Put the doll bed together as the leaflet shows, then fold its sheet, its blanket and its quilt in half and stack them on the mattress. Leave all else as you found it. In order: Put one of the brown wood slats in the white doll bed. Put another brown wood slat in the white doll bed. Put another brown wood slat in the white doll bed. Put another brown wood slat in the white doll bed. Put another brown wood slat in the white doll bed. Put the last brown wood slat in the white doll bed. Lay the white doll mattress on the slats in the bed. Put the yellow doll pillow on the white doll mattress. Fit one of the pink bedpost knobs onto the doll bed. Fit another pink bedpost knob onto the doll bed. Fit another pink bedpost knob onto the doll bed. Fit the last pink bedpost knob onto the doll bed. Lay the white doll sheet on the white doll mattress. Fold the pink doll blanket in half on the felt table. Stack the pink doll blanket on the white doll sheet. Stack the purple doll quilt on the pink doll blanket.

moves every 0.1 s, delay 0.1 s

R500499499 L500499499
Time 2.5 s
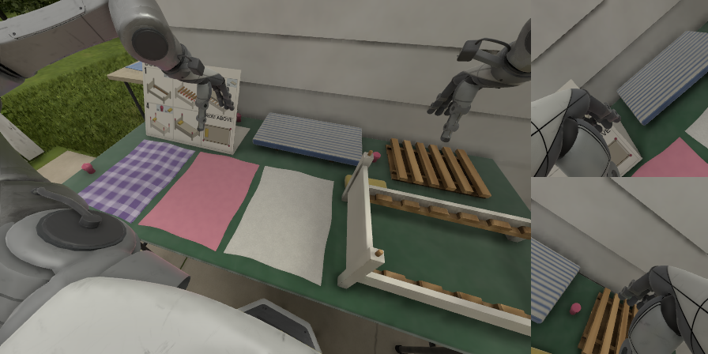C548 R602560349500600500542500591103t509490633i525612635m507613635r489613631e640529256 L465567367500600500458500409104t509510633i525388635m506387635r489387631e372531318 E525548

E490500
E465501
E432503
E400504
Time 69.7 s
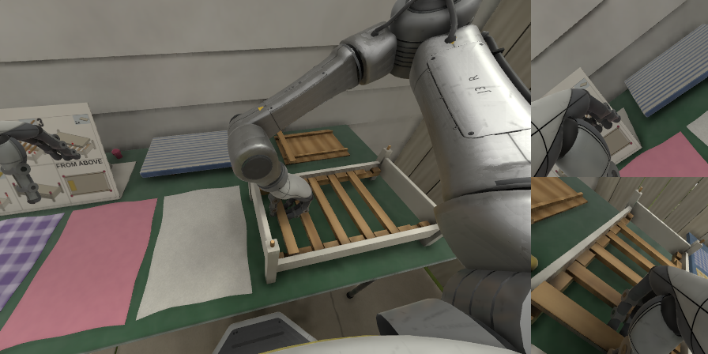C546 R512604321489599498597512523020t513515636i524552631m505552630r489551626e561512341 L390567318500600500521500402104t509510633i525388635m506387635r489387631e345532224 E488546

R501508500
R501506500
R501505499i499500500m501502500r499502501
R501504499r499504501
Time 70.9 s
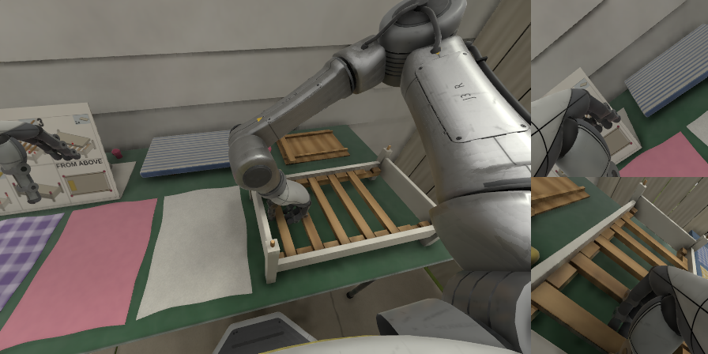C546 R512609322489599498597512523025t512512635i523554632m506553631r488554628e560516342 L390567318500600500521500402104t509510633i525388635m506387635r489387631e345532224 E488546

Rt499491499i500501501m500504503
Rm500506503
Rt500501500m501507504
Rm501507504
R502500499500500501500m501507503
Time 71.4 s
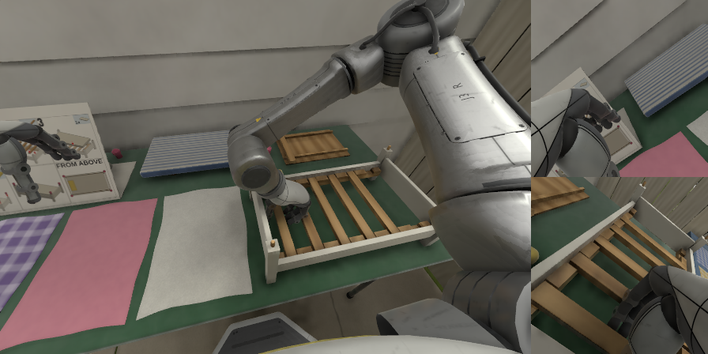C546 R512609321490599498597511523039t510500634i524555633m506555634r488557630e559516342 L390567318500600500521500402104t509510633i525388635m506387635r489387631e345532224 E488546

R502500500
Rt500499500
hold
R502500500
R502499500
R502497500
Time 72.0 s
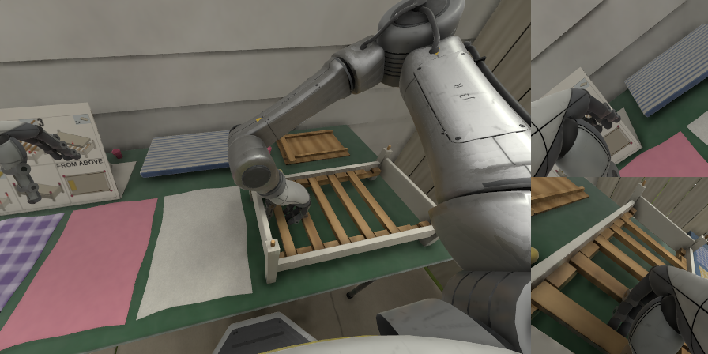C546 R512609321489599498597511523039t510500634i524555633m507556634r488557630e559516342 L390567318500600500521500402104t509510633i525388635m506387635r489387631e345532224 E488546

R502493500
R502489500
R502486500m500503502
R503483502t500501500m500502501
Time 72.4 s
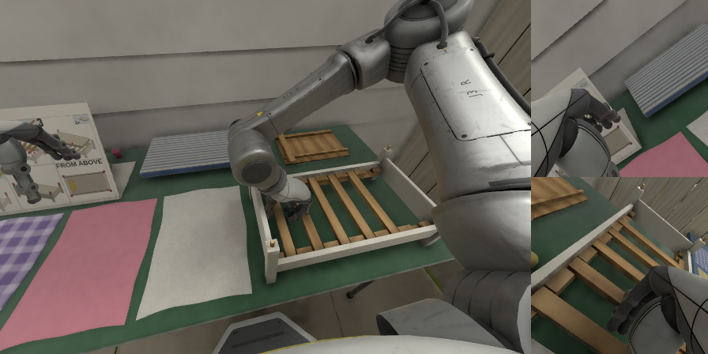C546 R512606322489599497597511523042t510500634i524555633m507561636r488557630e560514341 L390567318500600500521500402104t509510633i525388635m506387635r489387631e345532224 E488546

R505481505t500502500e512486494
R509480510t500503500i501501501e517486492
R511481516t501504500e521487492
R512484523t501505500
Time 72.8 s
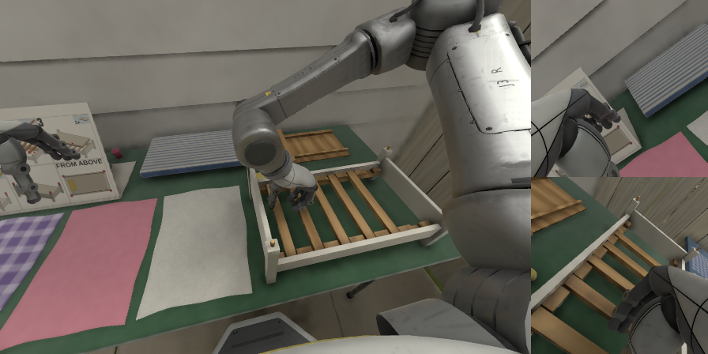C546 R514598324489599497597511523041t511502634i524556634m507563637r488557630e566508339 L390567318500600500521500402104t509510633i525388635m506387635r489387631e345532224 E488546

R512488530t501504500
R511493535t501503500
R510497539t500502500
R509499541t500502500
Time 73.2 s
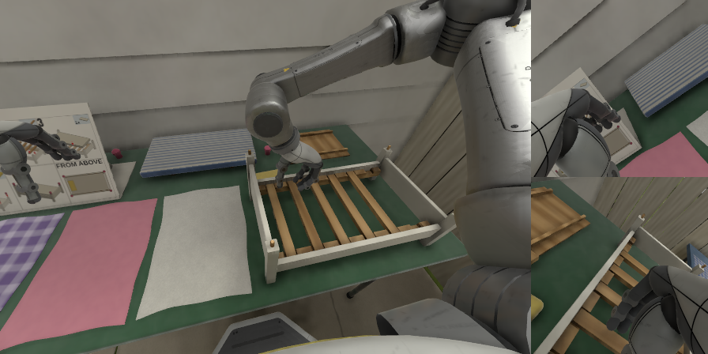C546 R519593339489599497597512523036t511507634i525556634m507563637r488557630e575506336 L389567318500600500521500402104t509510633i525388635m506387635r489387631e345532224 E488546

R508501541
R506503541
R505504542e498506503
R504504542501501501500e496506504
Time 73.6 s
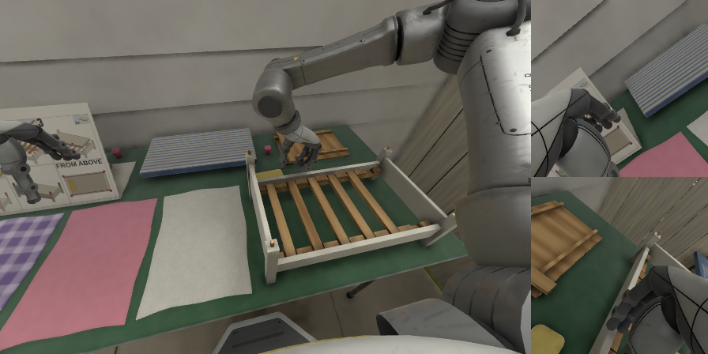C546 R522594358489599496597512523035t512508634i525556634m507563637r488557630e579509336 L389567318500600500521500402104t509510633i525388635m506387635r489387631e345531223 E488546

R504504542
R504505542
R504505542
R504505542502501500500
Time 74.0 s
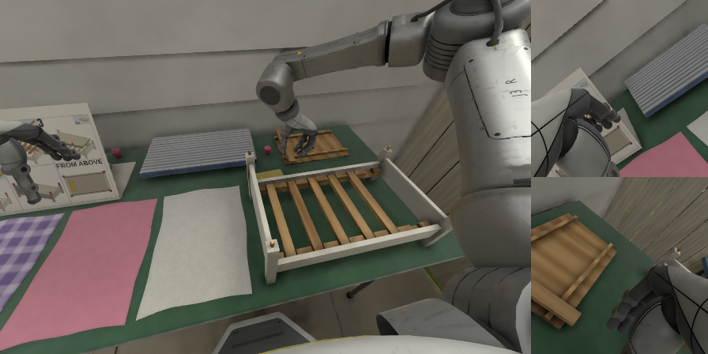C546 R523596377488599496597512522035t512508634i525556634m507563637r488557630e577512338 L389568318500600500521500402104t509510633i525388635m506387635r489387631e345531223 E488546

R503505542
R503506542
R503506541501500501500
R502508538
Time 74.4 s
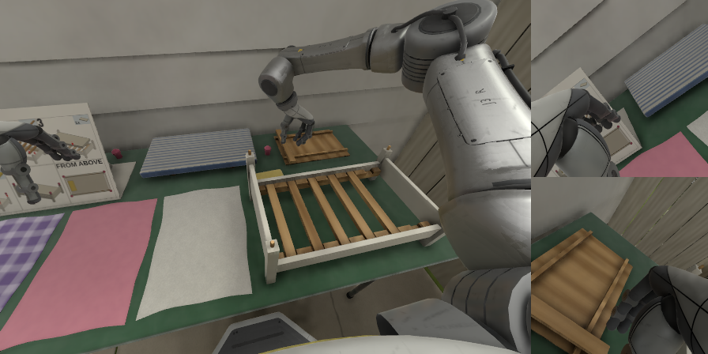C546 R525598396489599496597512521035t512508634i525556634m507563637r488557630e571518341 L389568318500600500521500402104t509510633i525388635m506387635r489387631e345531223 E488546

R500511534
R498515529502501500500
R497519525
R496520519
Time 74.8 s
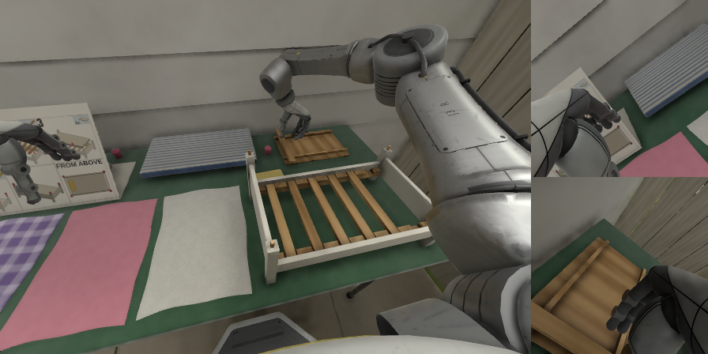C546 R525604410488599496597512520035t512508634i525556634m507563637r488557630e563526344 L389568318500600500521500402104t509510633i525388635m506387635r489387631e345531223 E488546

R497519513
R498517508
R498515504
R499513500
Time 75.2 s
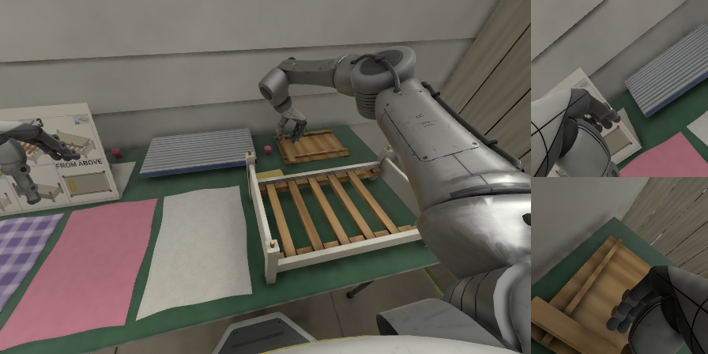C546 R523612416488599497597512520035t512508634i525556634m507563637r488557630e556534346 L389568318500600500521500402104t509510633i525388635m506387635r489387631e345531223 E488546

R501513499
R501512499
R500510499
R500507499
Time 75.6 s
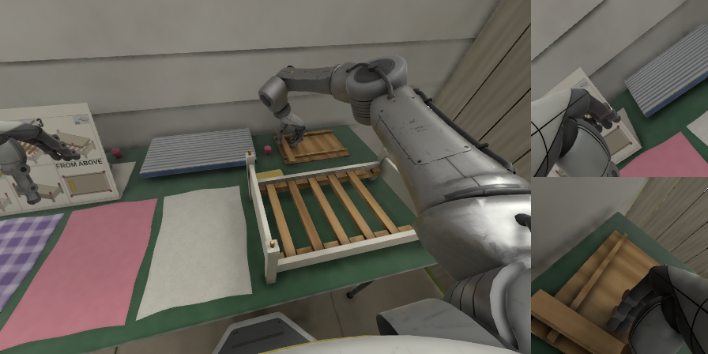C546 R523617416488599498597512520035t512508634i525556634m507563637r488557630e555537346 L389568318500600500521500402104t509510633i525388635m506387635r489387631e345531223 E488546

R501505499
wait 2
Rm501502501
Rm501503501
Rt502512501i499498499m500504500r500497498
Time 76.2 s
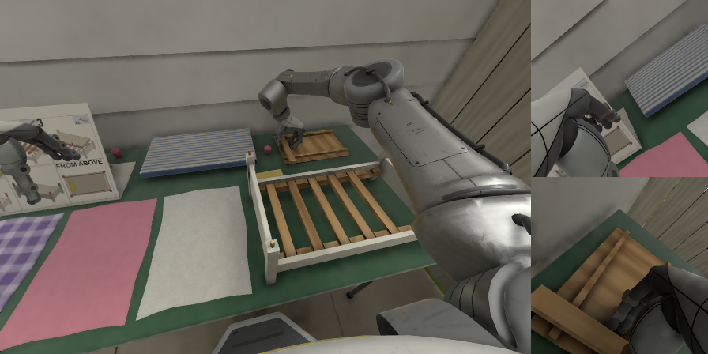C546 R523619416488599498597512520035t512508634i525556634m507563637r488557630e555539347 L389568318500600500521500402104t509510633i525388635m506387635r489387631e345531223 E488546

Rt501506502m499502500
Rt501506502m498493497r500497498
Rt501507501i500498499m498493497r500498498
Rt502510501m499493497r500498498
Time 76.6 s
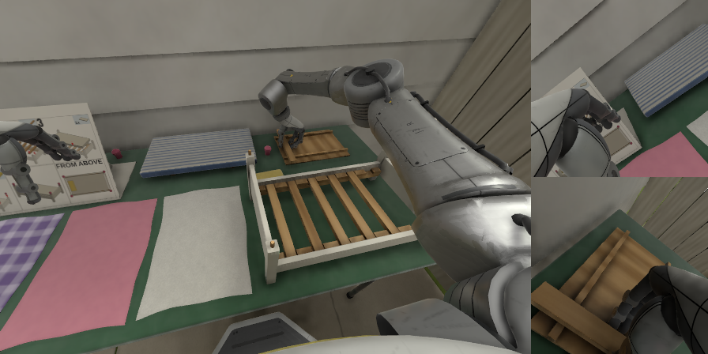C546 R523619416488599498597512520027t513515636i524555633m506563636r488554628e555539347 L389568318500600500521500402104t509510633i525388635m506387635r489387631e345531223 E488546

Rt502513500m500493496r500498498
Rt502514499r500496497
Rt502514499i499497498m500496497r501495497
Rt502514499i499496498m500494496r501494496
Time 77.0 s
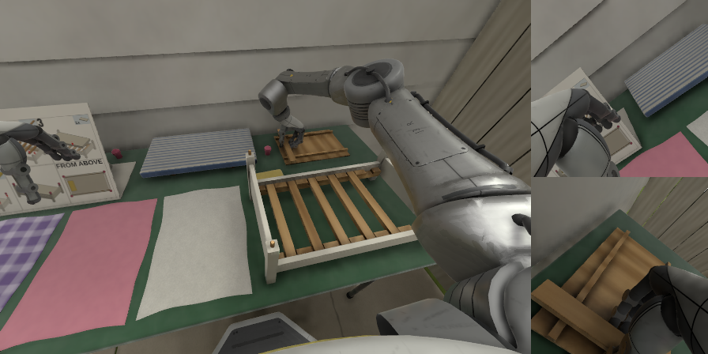C546 R523619416488599498597512520020t513519637i524556634m506555632r488554627e555539347 L390568318500600500521500402104t509510633i525388635m506387635r489387631e345531223 E488546

Rt502514499i499494497m500493496
Ri499493497m500493496r500494497
hold
hold
R501495499
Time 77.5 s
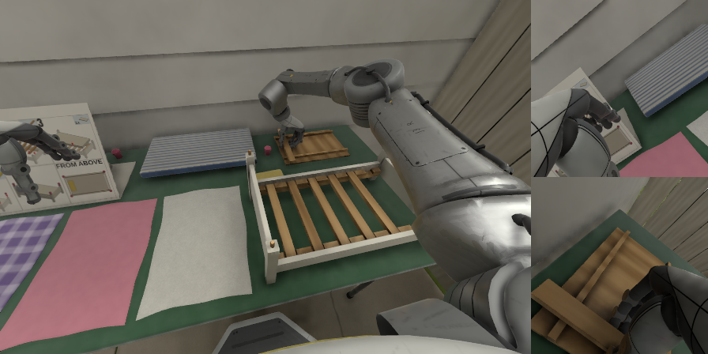C546 R523619416488599498597512520019t513518637i524555633m506554631r490552626e555539347 L389568318500600500521500402104t509510633i525388635m506387635r489387631e345531223 E488546

R501489498
R502483497
R503478495500501500500
R506472491500502500500
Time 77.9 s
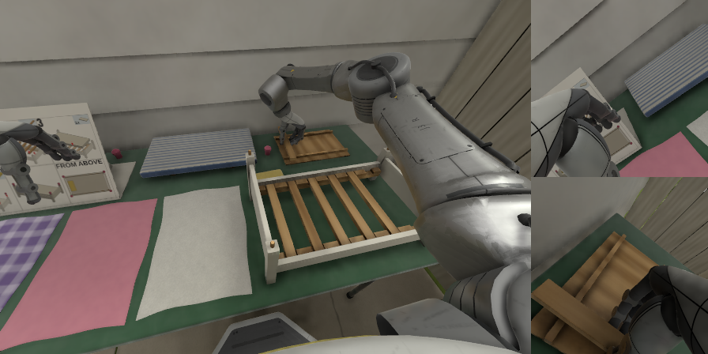C546 R524614415488599498597512520019t513518637i524555633m506554631r490552626e556536346 L389568318500600500521500402104t509510633i525388635m506387635r489387631e345531223 E488546

R509468487499503500500
R511466483499504500500
R512465480500506500500
R513466479500508500500
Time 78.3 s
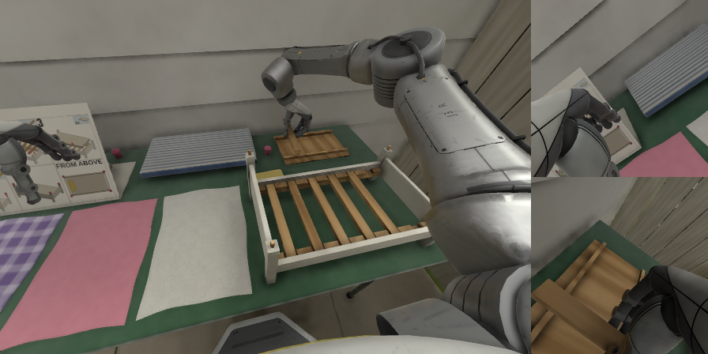C546 R527602411488599498598512516019t513518637i524555633m506554631r490552626e563527344 L389568318500600500521500402104t509510633i525388635m506387635r489387631e345531223 E488546

R514470478499509500500e515480492
R515478477498512500500e513485493
R515485476499515500500
R515489476499517500500
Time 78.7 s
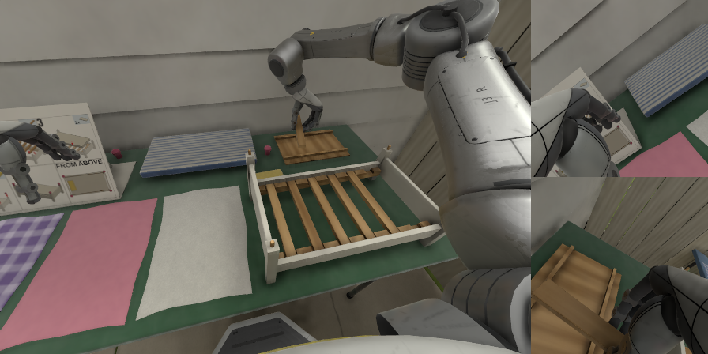C546 R533589400488599501599512499019t513518637i524555633m506554631r490552626e571517341 L389567318500600500521500402104t509510633i525388635m506387635r489387631e345531223 E488546

R515491476499518500500
R515493476499518500500
R515493476499518500500
R515493475499519500500e513493493
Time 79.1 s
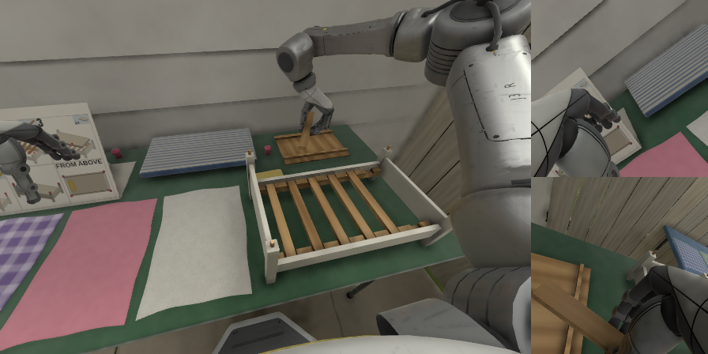C546 R538586392488599504596512476019t513518637i524555633m506554631r490552626e579514338 L389567318500600500521500402104t509510633i525388635m506387635r489387631e345531223 E488546

R515493475499519500500e511489492
R514492476499518500500e513491492
R514492476499518500500e516496492
R515493476499519500500e517499492
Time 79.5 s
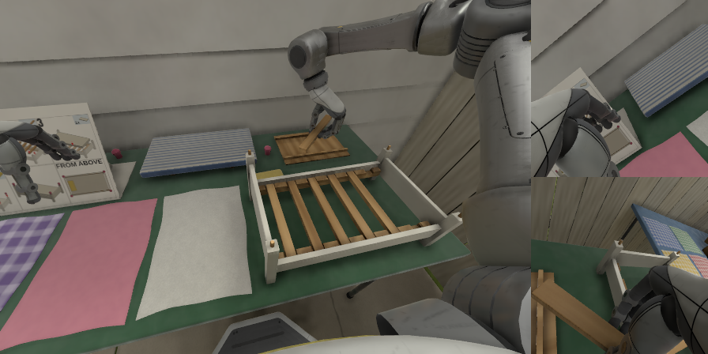C546 R545582380490599507585512448019t513518637i524555633m506554631r490552626e586510334 L389568318500600500521500402104t509510633i525388635m506387635r489387631e345531223 E488546

R515494476499519501500e518500492
R514495478499518501500e517500492
R513496480499518500500
R512497482499519500500
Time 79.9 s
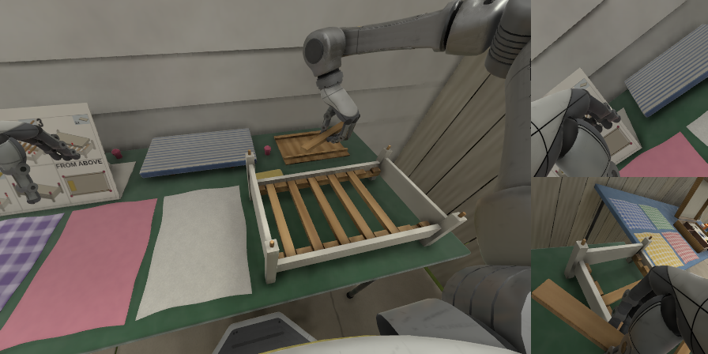C546 R550580371492599510567513427019t513518637i524555633m506554631r490552626e595508329 L389567318500600500521500402104t509510633i525388635m506387635r489387631e345531223 E488546

R511499485499519500500
R511500486499519500500
R512500486499518501500
R512499485499518501500
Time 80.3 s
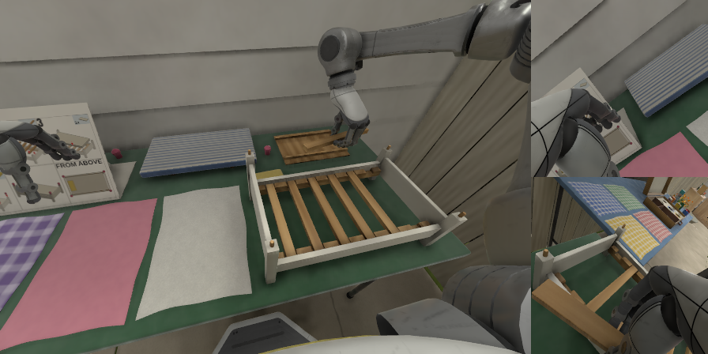C546 R555580364495599511544512411019t513518637i524555633m506554631r490552626e602509325 L389567318500600500521500402104t509510633i525388635m506387635r489387631e345531223 E488546

R511499486499518500500
R510499486500518500500
R511500486500518500500
R511499486500518500500e515500487
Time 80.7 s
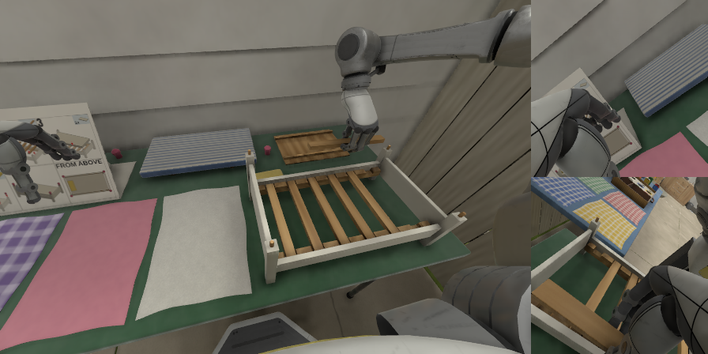C546 R560580359498599512518512402019t513518637i524555633m506554631r490552626e610510320 L389567318500600500521500402104t509510633i525388635m506387635r489387631e345531223 E488546

R511499486499518501500e515499486
R510499486500518501500
R511500486500518500500
R511500487499517500500
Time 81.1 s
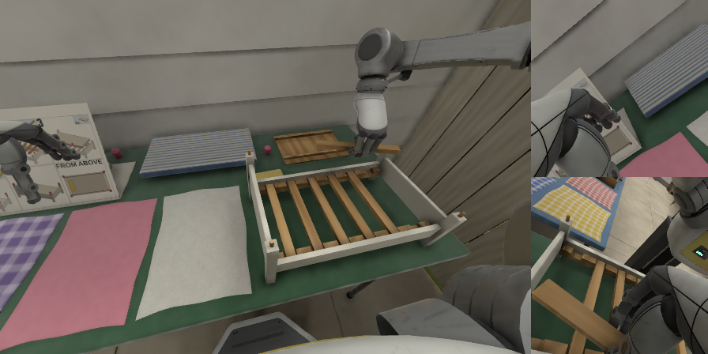C546 R565580353501599512490512401019t513518637i524555633m506554631r490552626e617510313 L389567318500600500521500402104t509510633i525388635m506387635r489387631e345532223 E488546

R511500487500518500500
R510501488500518500500
R510502488500518501500
R510503489500518501500
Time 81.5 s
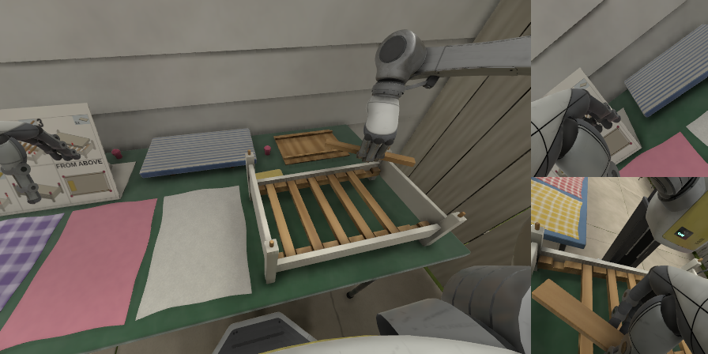C546 R569580348505599511464512408019t513518637i524555633m506554631r490552626e624512306 L389567318500600500521500402104t509510633i525388635m506387635r489387631e344532224 E488546

R510503490499518500500
R510504490499518500500
R510504490500518501500
R510504490500518501500
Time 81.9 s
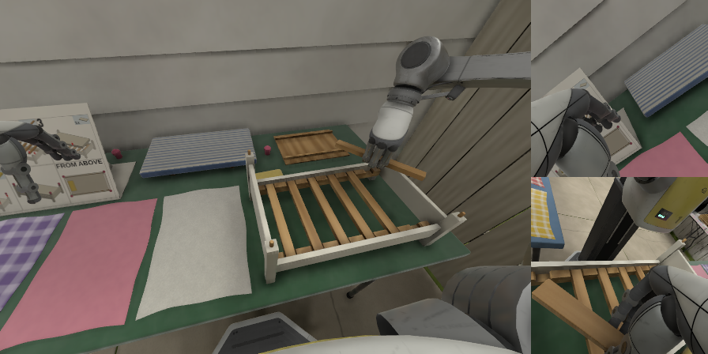C546 R573582343508599509439512421019t513518637i524555633m506554631r490552626e631514297 L389567318500600500521500402104t509510633i525388635m506387635r489387631e344532224 E488546

R511504490500517500500
R510504490500517500500
R510504490500518500500
R510504490500518500500
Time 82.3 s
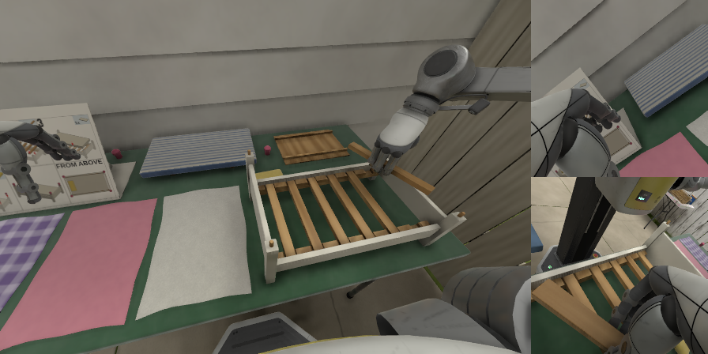C546 R578585339509599506420511440019t513518637i524555633m506554631r490552626e637516288 L389567318500600500521500402104t509510633i525388635m506387635r489387631e344532224 E488546

R511505491500517500500
R511508492500515500500
R511511493500513501500
R511513495500511501500
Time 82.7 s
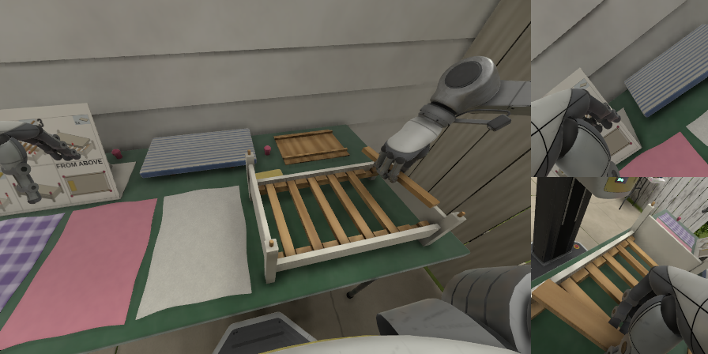C546 R583588336511599504408511462019t513518637i524555633m506554631r490552626e641519278 L389567318500600500521500402104t509510633i525388635m506387635r489387631e344532224 E488546

R511514496500509500500
R509514497500506500500
R505514497500504500500
R503512498
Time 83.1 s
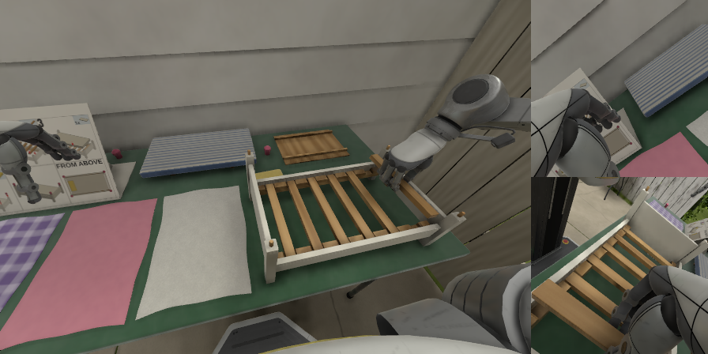C546 R587595335511599502404511473019t513518637i524555633m506554631r490552626e643520273 L389567319500600500521500402104t509510633i525388635m506387635r489387631e344532224 E488546

R501510498
R500507499
R500504499
R500502499
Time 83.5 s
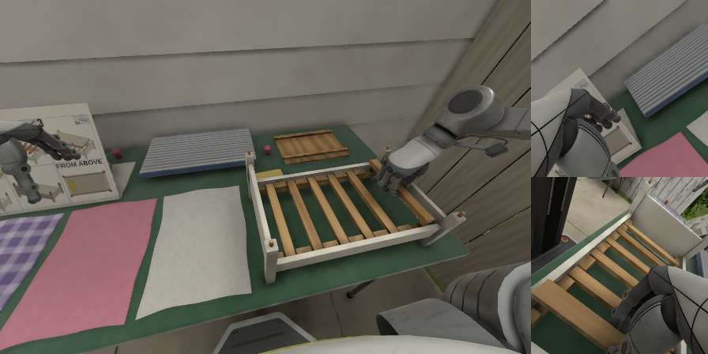C546 R587599335511599501404511474019t513518637i524555633m506554631r490552626e643520273 L389567319500600500521500402104t509510633i525388635m506387635r489387631e344532224 E488546

hold
hold
hold
R499501499501501499500
R498503499
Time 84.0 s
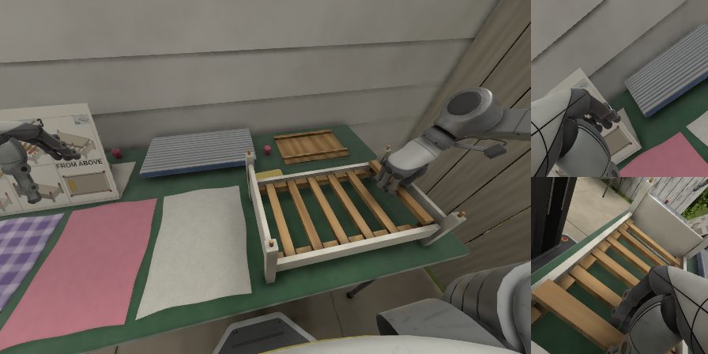C546 R587600334511599502404511474019t513518637i524555633m506554631r490552626e643521273 L389567319500600500521500402104t509510633i525388635m506387635r489387631e344532224 E488546

R497505499
R497506499
R498508499
R499508499501500500500
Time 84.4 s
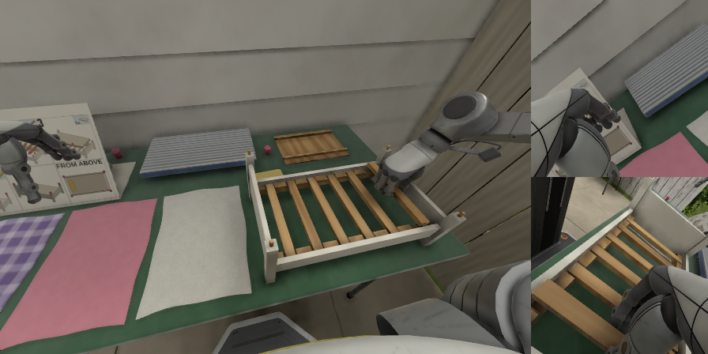C546 R586602335512599502404512475019t513518637i524555633m506554631r490552626e643521274 L389567319500600500521500402104t509510633i525388635m506387635r489387631e344532224 E488546

R500508499
R500508499
R500508499
R500507499
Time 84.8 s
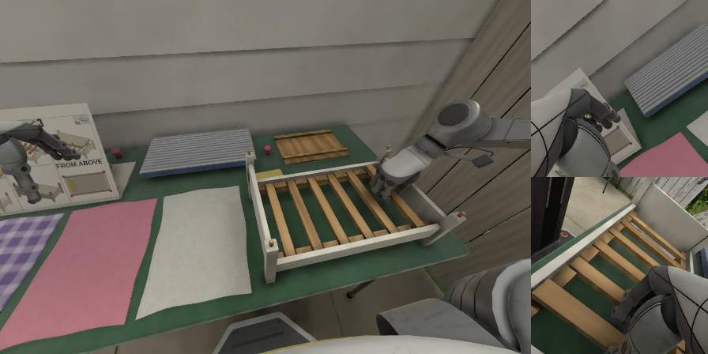C546 R586606335512599503404512475019t513518637i524555633m506554631r490552626e643521275 L389567319500600500521500402104t509510633i525388635m506387635r489387631e344532224 E488546

R500505499
R500503499
R500501499
hold
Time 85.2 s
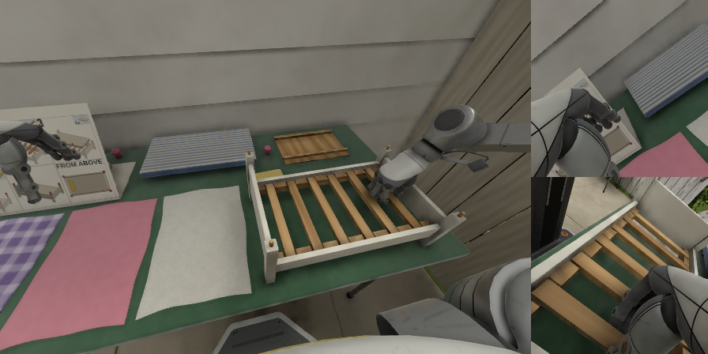C546 R586609335512599503404512475019t513518637i524554633m506553631r490552625e642521276 L389567319500600500521500402104t509510633i525388635m506387635r489387631e344532224 E488546

hold
Rt499494499i500500501m500503503r500505503
Rt499491499i500500501m500504503r501507503
Rt498490499i500500499m500505503r501507503
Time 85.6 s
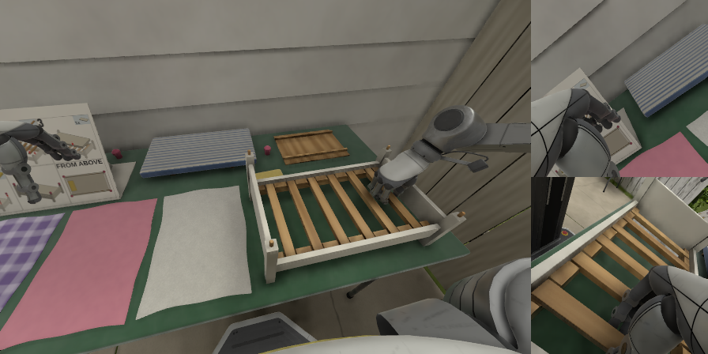C546 R586609335512599503404512475023t513515636i524555633m506555632r490554627e642521276 L389567319500600500521500402104t509510633i525388635m506387635r489387631e344532224 E488546

Rt498488498i500501499r500502502
Rt499490498i500500499m501501500r500499501
Rt499492498m501499499
Rm500497498
